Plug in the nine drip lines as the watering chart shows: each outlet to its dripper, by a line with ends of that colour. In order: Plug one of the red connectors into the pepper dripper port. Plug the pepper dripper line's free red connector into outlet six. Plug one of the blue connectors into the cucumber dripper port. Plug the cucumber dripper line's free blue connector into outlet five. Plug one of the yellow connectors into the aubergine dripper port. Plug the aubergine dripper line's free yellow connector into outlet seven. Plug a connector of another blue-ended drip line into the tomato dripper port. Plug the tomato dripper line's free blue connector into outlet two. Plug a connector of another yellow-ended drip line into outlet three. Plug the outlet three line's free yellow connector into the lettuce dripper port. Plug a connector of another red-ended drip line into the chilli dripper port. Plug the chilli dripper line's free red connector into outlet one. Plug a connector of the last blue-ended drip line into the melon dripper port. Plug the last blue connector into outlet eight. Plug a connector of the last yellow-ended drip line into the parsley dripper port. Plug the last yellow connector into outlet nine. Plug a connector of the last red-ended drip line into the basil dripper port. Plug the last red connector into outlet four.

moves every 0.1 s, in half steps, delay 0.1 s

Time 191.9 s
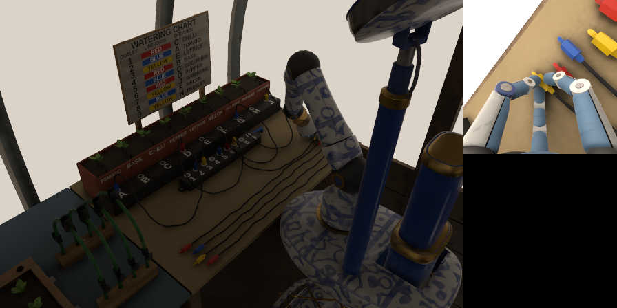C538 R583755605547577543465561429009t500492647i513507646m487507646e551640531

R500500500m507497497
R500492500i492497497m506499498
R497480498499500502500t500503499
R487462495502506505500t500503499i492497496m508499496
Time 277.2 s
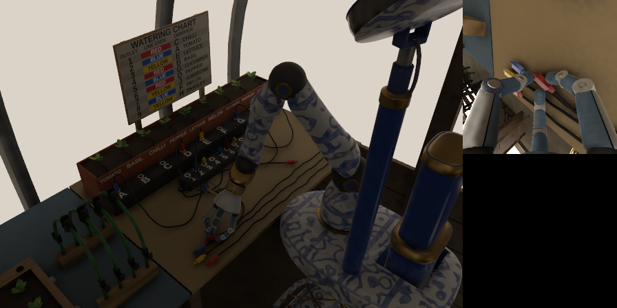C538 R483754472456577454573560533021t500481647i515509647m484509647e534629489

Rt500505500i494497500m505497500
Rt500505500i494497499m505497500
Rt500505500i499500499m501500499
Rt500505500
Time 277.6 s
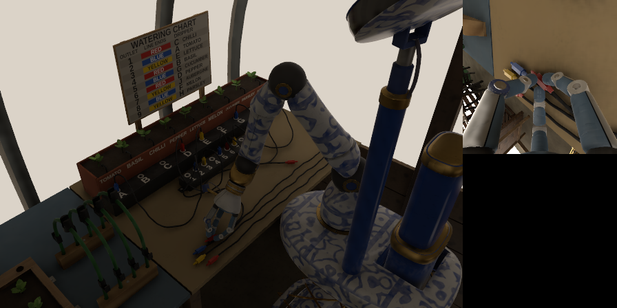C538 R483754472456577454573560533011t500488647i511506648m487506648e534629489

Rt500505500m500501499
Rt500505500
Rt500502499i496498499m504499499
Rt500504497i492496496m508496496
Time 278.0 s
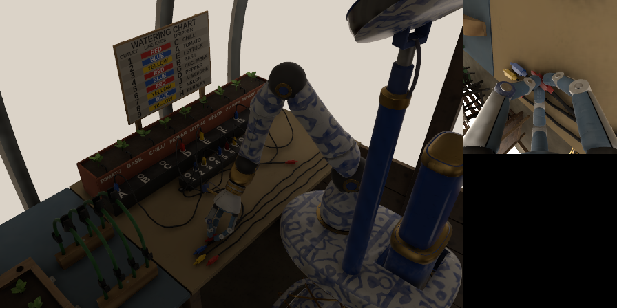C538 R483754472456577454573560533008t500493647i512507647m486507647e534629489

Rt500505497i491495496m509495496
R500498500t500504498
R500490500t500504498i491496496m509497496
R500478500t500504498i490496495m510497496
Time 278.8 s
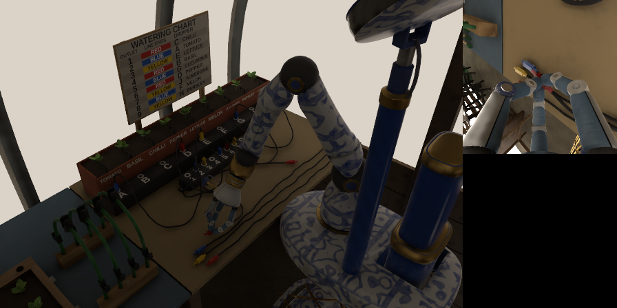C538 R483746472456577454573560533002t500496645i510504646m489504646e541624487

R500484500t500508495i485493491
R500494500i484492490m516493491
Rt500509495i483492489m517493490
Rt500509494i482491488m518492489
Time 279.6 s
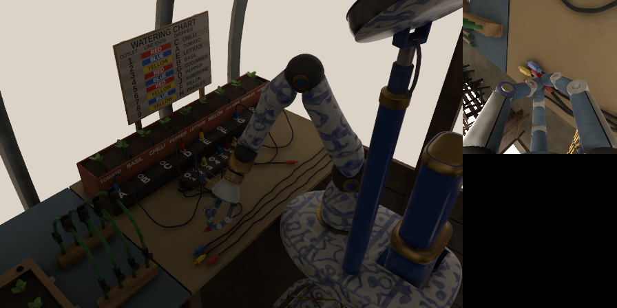C538 R481743472457578454571561536001t500498644i510505646m489504646e544623486

R450510506515478511500t500513492i477488484m522489485
R448514507515478511500i476488483m523489484
R452516507512480511500t500514491i475487482m524488483
R463520509509486508500t500514490i474486481m525488481
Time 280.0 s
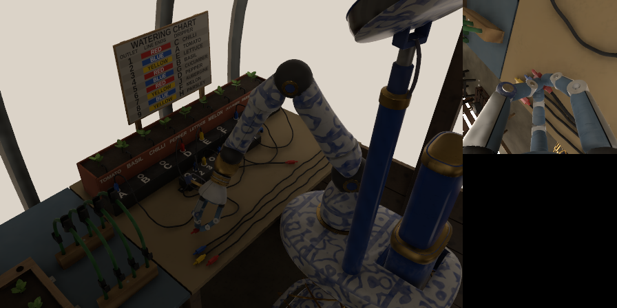C538 R471746474458579455560561552001t500498644i510505646m489504646e537626487

R476524510506494506500t500515490i473486480m526488481
R485524510t500516489i473486479m527487480
R490524510i472485478m528487479
R492518507500500500500
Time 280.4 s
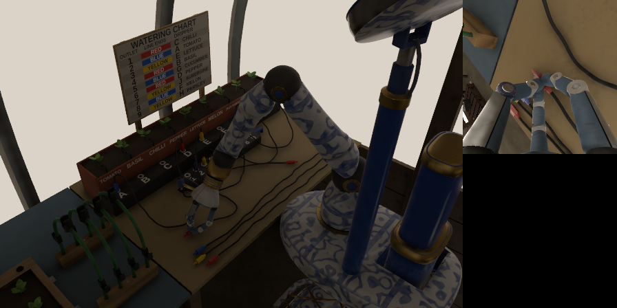C538 R466751476457579456555561557000t500499643i510505647m489504646e531631488

R497512505
hold
hold
R500500500
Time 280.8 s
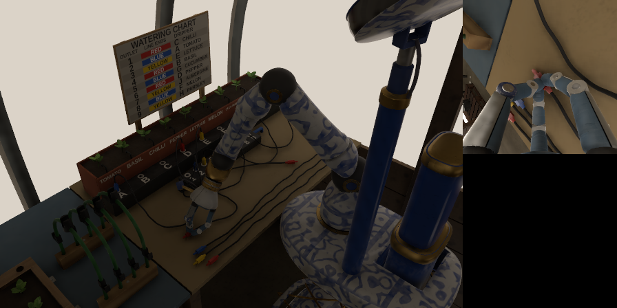C538 R465754477458579456555561557000t500499643i510505647m489504646e529633490

hold
hold
Rt500505495i481490486m519492486
Rt500486501i500501496m501502496
Rt500473503i514509500m487510500
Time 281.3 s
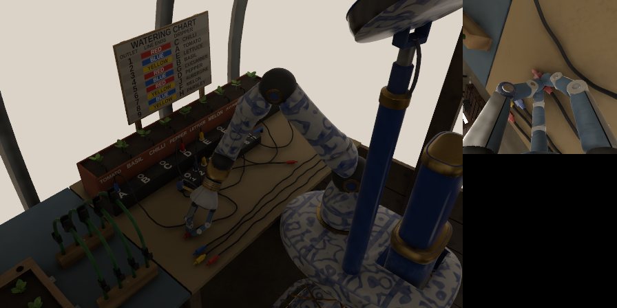C538 R465754477457579456555561557000t500499643i510505646m489504646e529633490

Rt500473504i517512501m485513501
Ri516511502m484512502
Rt500494501i507505501m493505501
hold
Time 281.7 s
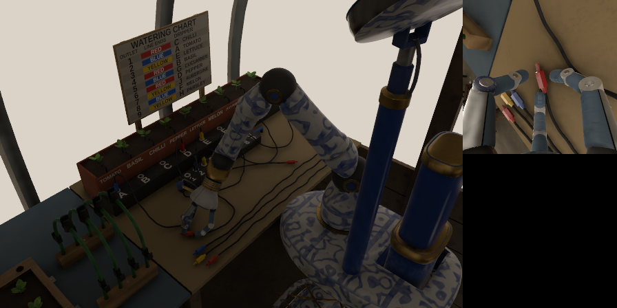C538 R465754477457579456555561557041t500471646i524514646m476514646e529633490

hold
hold
hold
R502496501
R503492502500502500500
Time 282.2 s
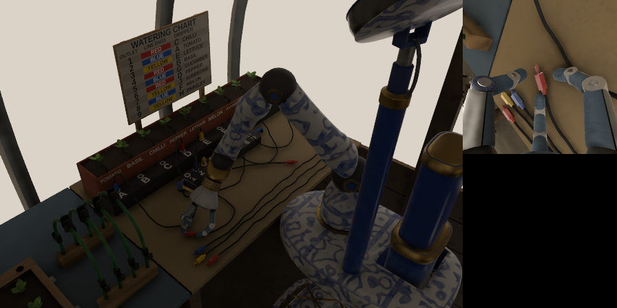C538 R465754477457579456555561557045t500470647i526515647m473515646e529633490

R507486504500506500500
R508482507500506500500
R508482507500506500500
R508484507500506500500
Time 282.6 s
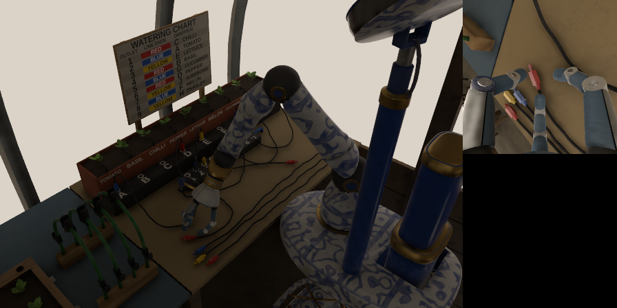C538 R466751478456579457557561555045t500470647i526515647m473515646e531631489

R507486504500504500500
R505490503500502500500
R502494501
hold
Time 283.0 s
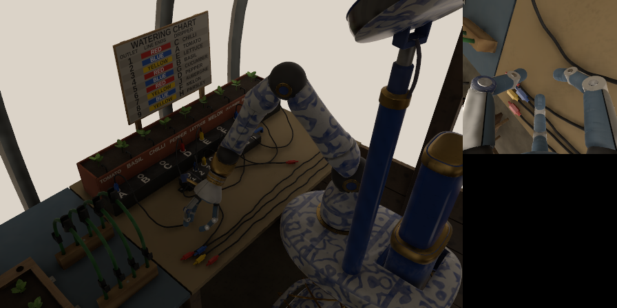C538 R467748479455579459559561553045t500470647i526515647m473515646e534629489

hold
hold
R500492500
R501482498
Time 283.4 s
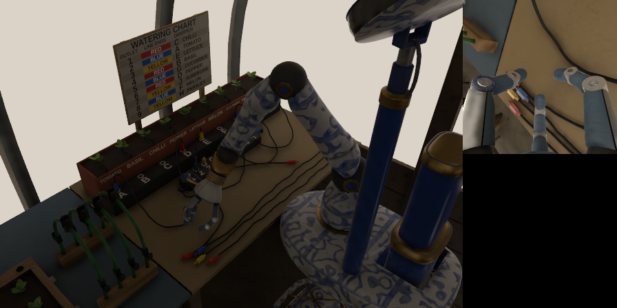C538 R467748479455579459559561553045t500470647i526515647m473515646e535629489

R502472492498502499500
R501466482495504497500
R500468463491504492500
R500476447486506488500
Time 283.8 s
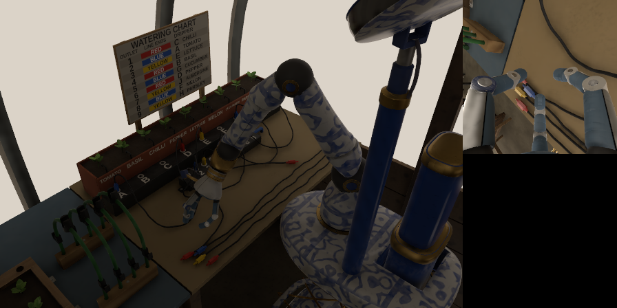C538 R468742477455579458560562551045t500470647i526515647m473515646e539626487

R500496436485508487500
R501514434485506489500
R501528445491504492500
R499534461495504497500
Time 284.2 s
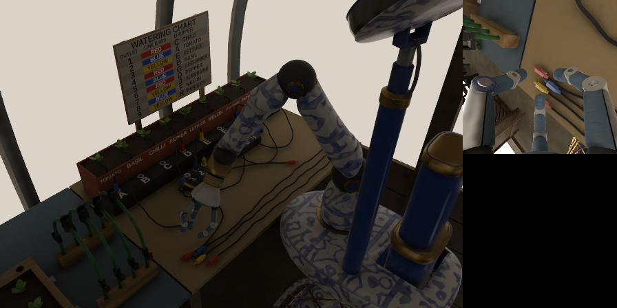C538 R468741463460578452568561541045t500470647i526515647m473515646e538625483

R500528475e476514489
R502520485498500499500e484510491
hold
R500502500
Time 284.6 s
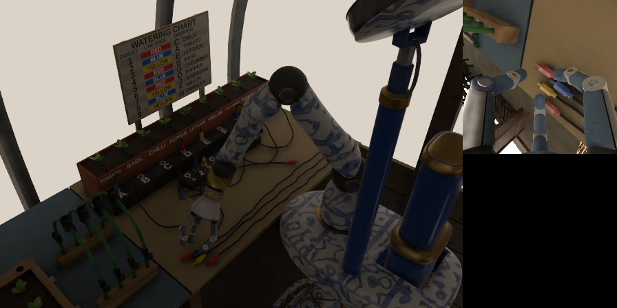C538 R468747457460577451570560539045t500470647i526515647m473515646e533628481

hold
hold
R493508496500496500500t500506500i496497500m504498500
R486516492500490500500
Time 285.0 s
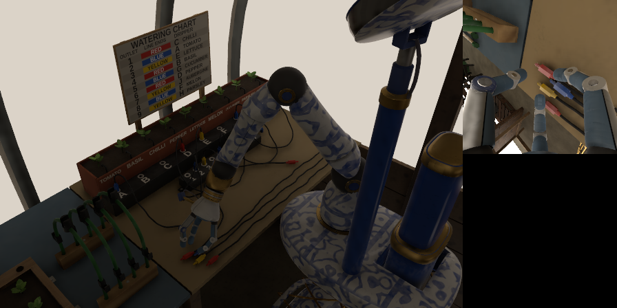C538 R468748457461577450570560539045t500470647i526515647m474515646e533629481

R483522490500488500500t500506500i496497500m504498500
R486528492500490500500t500506500i495498500m504497500
R493524496t500506500i495498500m504497500
R497516501t500506500i495498500m504497500
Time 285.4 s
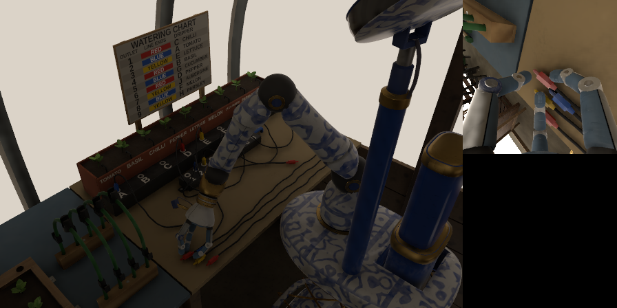C538 R465753454465577447567560544031t500478647i521512647m478513647e527634482

R502508501t500506500i496498500m504498500
Rt500506499i496499500m504498500
Rt500506500i496499501m504498501
Rt500505500m504498500
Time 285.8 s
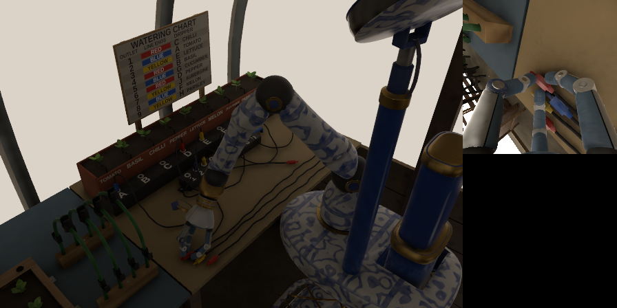C538 R465755455465577447566560544018t500486647i515508646m483509646e526635482

Rt500505500i496499501m505498500
Rt500505500i495498500m505498500
Rt500501499i498500499m502500499
Rt500506497i491496495m509495495
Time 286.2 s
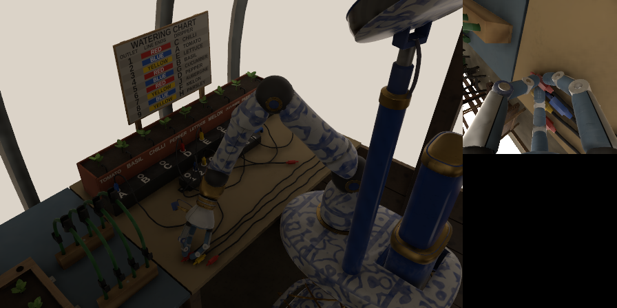C538 R465755455465577447566560544010t500491647i513506647m486507648e526635482

Rt500512492i483492489m517491489
Rt500516491i479489486m521489486
Rt500510494i484493490m516492490
Rt500510494i483492489m517492489
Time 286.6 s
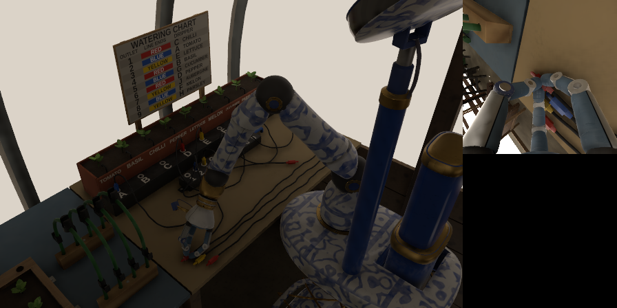C538 R465754455464577447566560544002t500496643i510504645m488504645e526635482

Ri482492488m518492488
Rt500510494i481491488m519491488
Ri481491487
R495500502502500501500
R491498504503500502500
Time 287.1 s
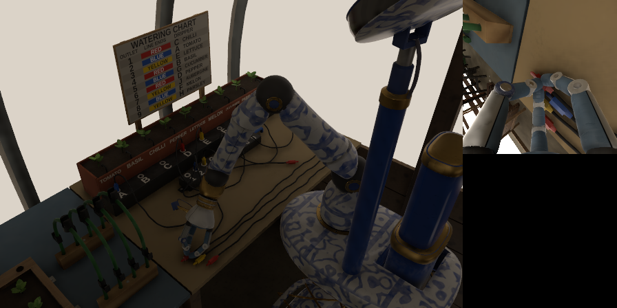C538 R465754455464577447566561544002t500497643i510504645m488504645e526635482

R485496506506500506500
R481494505507502511500
R481496505508502514500
R483502506510502515500
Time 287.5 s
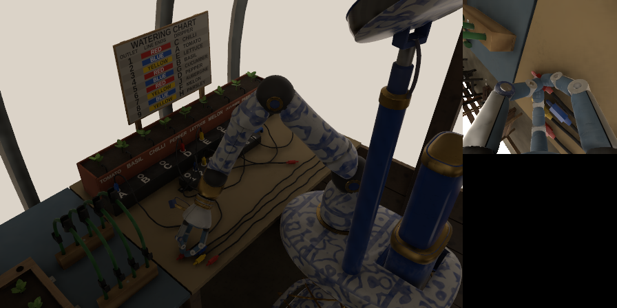C538 R461754456459577451563562546001t500498643i510504645m488504645e526635482

R484504505510502515500
R488502505509502512500
R494500503m520492487
hold
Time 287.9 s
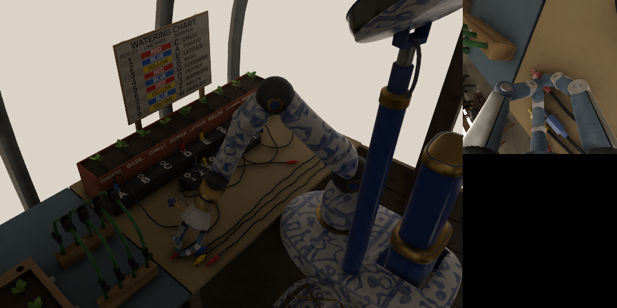C538 R458754457452576457558565550001t500498643i510504645m488503645e526635481

hold
hold
Rt500505496i484493490m517494490
Rt500495501i494498496m507500496
Rt500485503i504504500m498505500
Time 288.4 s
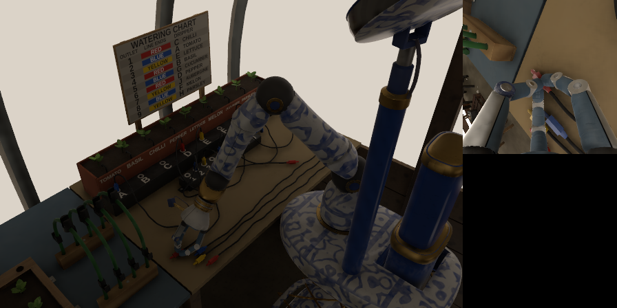C538 R457754457452576457558565550001t500498643i510504645m488503645e526635481

Rt500484504i507506501m495507501
Ri507506502m494507502
Rm495505502
Ri502501501m498501501
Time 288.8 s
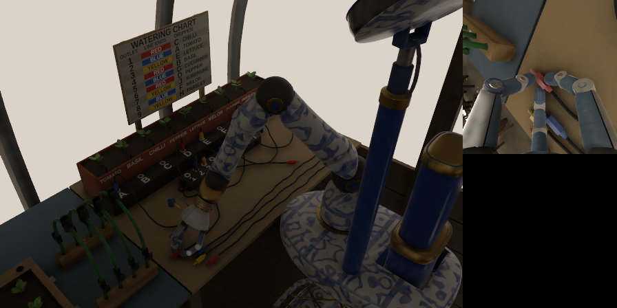C538 R457754457452576457558565550020t500482646i515509646m484509646e526635481

hold
Rm501499500
Ri499500500
R500500500503498499500
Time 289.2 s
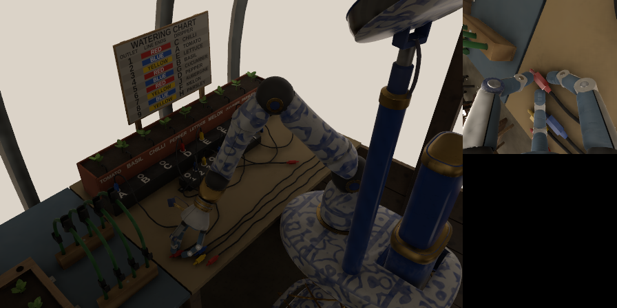C538 R457754457452576457558565550024t500481647i518510647m482510647e526635481

R498502499504496498500
R499502497504494498500
R499500497504494498500
R499500497502496497500
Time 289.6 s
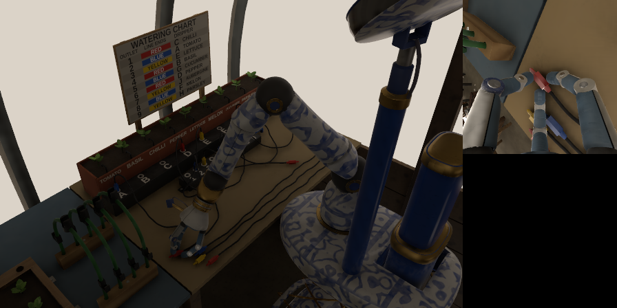C538 R457755457454578457557563553023t500481647i517510647m483510647e526635480

hold
hold
R500500500500508500500
R499500497500516500500
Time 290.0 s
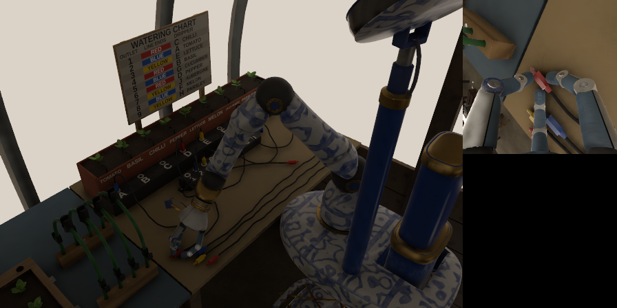C538 R457755457456579457557562554022t500481647i516510647m483509647e526635480

R498502496500516500500i501500500
R496502495500512500500
hold
R498500499500502500500
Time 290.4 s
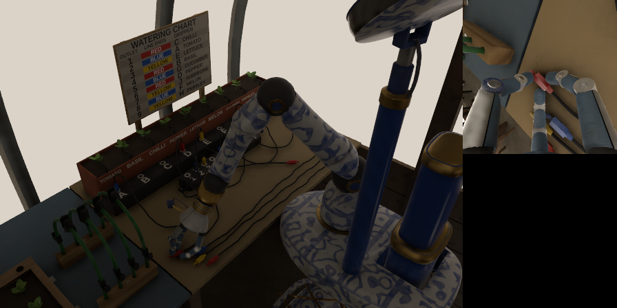C538 R457755456451579462563561548022t500481647i516509646m484509646e526634478

Rm499501500
hold
Rt500503500i498500500m502500500
Rt500505500i496498500m504498500
Rt500505500
Rt500505500i496498500m504498500
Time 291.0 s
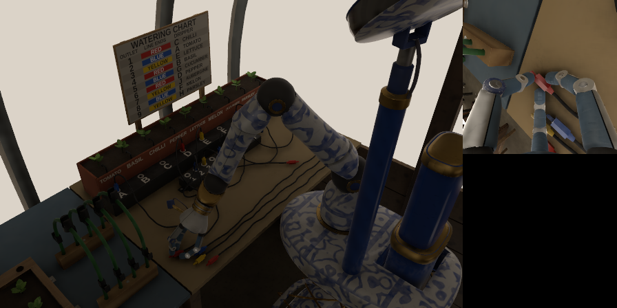C538 R456755456451579463563561547019t500483647i515509646m485509646e526634478

Rt500505500i501501500m499501500
Rt500505500
Rt500505500
Rt500501499i498499499m502499499
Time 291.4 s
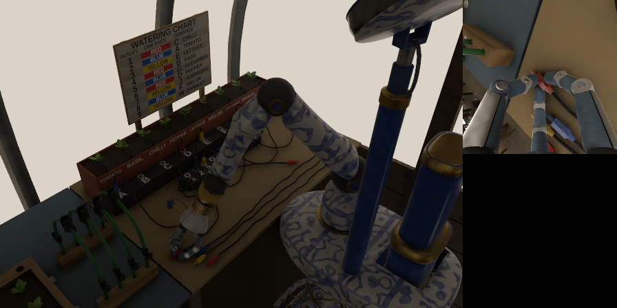C538 R456755456451579463563561547014t500489647i515508647m485508647e526634478

Rt500505497i491496497m509496497
hold
hold
hold
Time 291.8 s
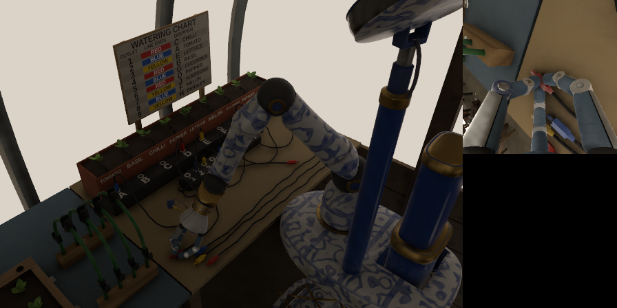C538 R457755456451579463563561547007t500493645i513506646m488506646e526634478

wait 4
Ri494498497
Rt500501499
Rm506499497
hold
Rt500501500i495499498
hold
R499492502
R498482503502498501500
R491468511507494504500t500502499i494498498m505498498
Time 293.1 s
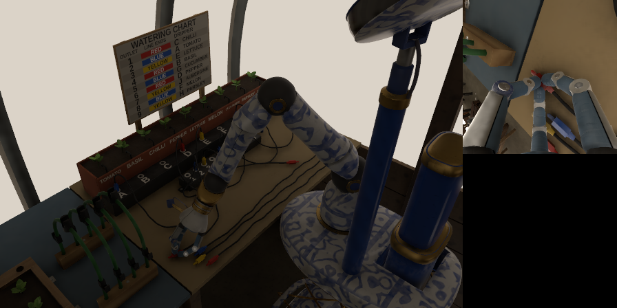C538 R456754456451579463563561548005t500493645i512505645m489505645e527634478

R483454522514490508500t500503498i493498497m506497497
R472442537523484513500t500504498i492497496m507497496
R461436549531478518500t500504498i491497495m509497496
R451436557540474523500t500504498i490496495m510496495
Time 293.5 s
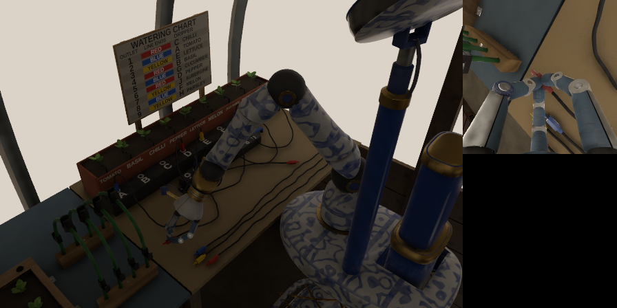C538 R451743463448580468553559562004t500495644i511505645m489505645e532629479

R447438564546472524500t500505497i489496494m511496494
R449438570549470523500t500505497i488495493m512495493
R452440572553470521500t500506497m513495493
R463448582557472516500t500506497i486494492m514494492
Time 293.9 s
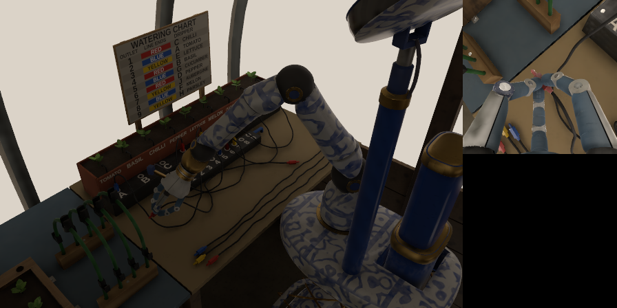C538 R440729478440578484526539588003t500496643i511505645m489504645e537626479

R475458592559472513500t500507496i485493491m515494491
R491466605561472507500t500508495m516493490
R501474616564472502500i483492490m517492490
R506478619566472494500t500509495i483492489m518492489
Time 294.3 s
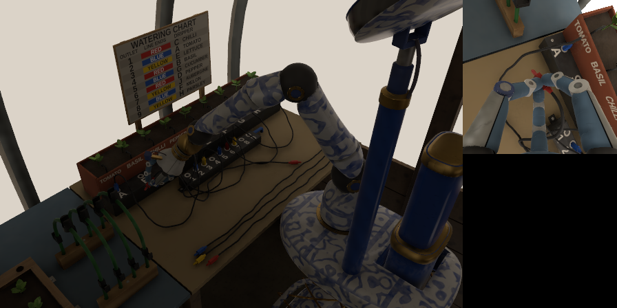C538 R435720500435576505503496600002t500497643i511505645m489504645e539625479

R509482622568472490500t500510494i482491488m519491488
R509486618567472487500i481491487
R510492616564472484500
R505508597561474482500t500510494m520491487
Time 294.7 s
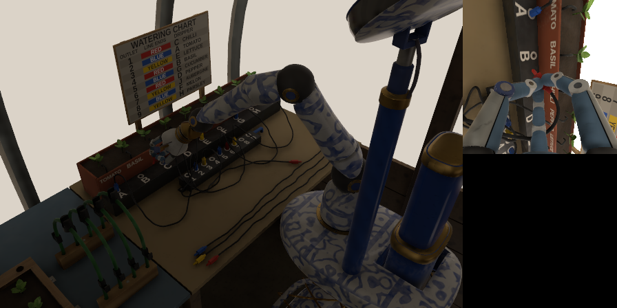C538 R437716527437572529479449583002t500497643i511505645m489504645e537626479

R501528579557478481500
R496550555548482484500
R494564535538484485500
R494564522528490486500
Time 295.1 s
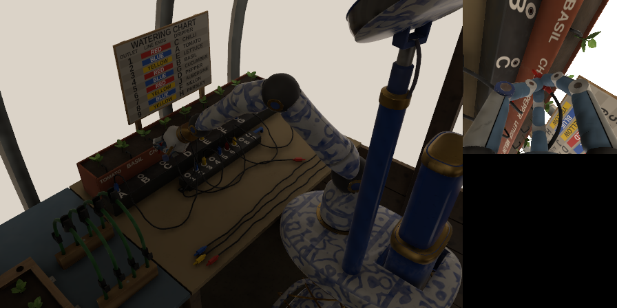C538 R437724544440566546458426552002t500497643i511505645m489504645e529632479

R497554514521496491500
R499538506512500495500
R502522505505502496500
R502510501
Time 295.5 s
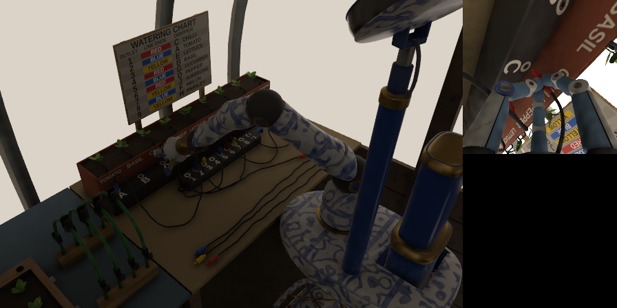C538 R436734547443563553452422540002t500497643i511505645m489504645e520641476

hold
hold
hold
hold
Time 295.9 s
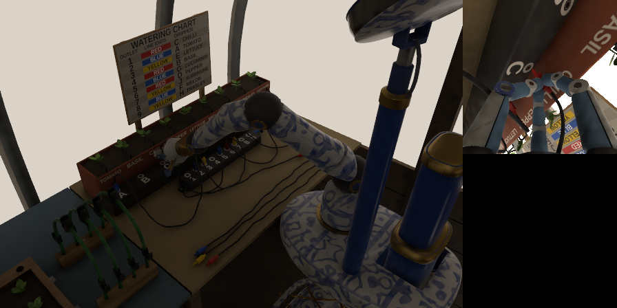C538 R436735547443563553451423540002t500497643i511505645m489504645e519642475

hold
R499500502500500496500
R500502504500500491500
R500504504499500490500
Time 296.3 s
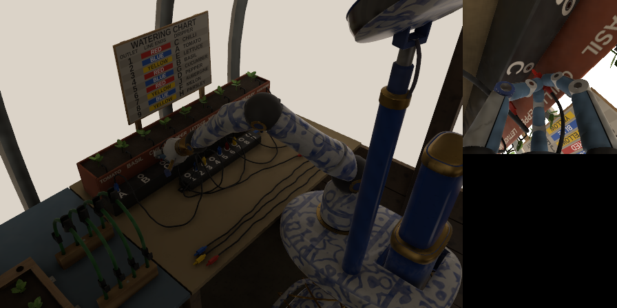C538 R436735547445565553449424540002t500497643i511505645m489504645e518642474

R499504502499500490500
R499506502
R500508500
R503512499
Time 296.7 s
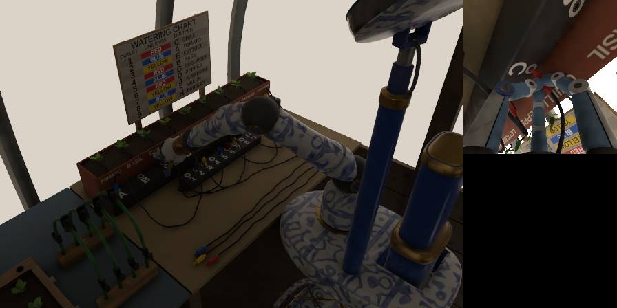C538 R436736548448568553445427540002t500497643i511505645m489504645e517644473

R501518498
R501518498
R500518500
hold
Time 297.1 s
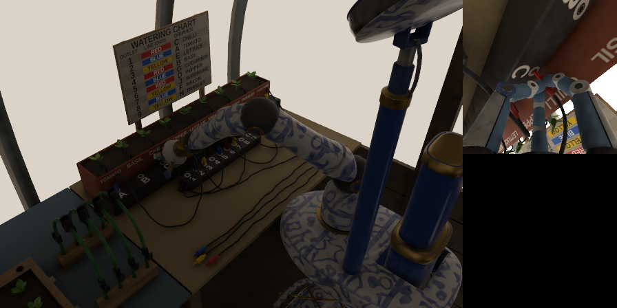C538 R436738548448567553446426540002t500501641i510507645m488505646e516645473

hold
hold
R500504500
R500500500
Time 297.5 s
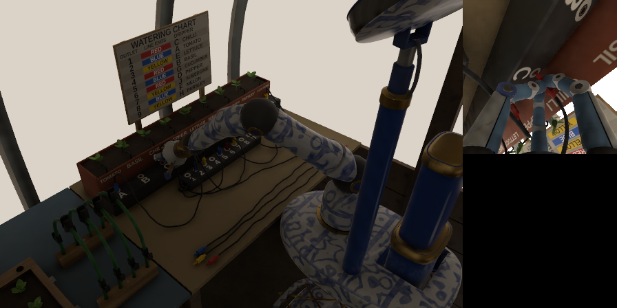C538 R436739548448567553446426540002t500502640i510508645m488505646e516645473

R499498502
R500494500
R501494498
R502496497
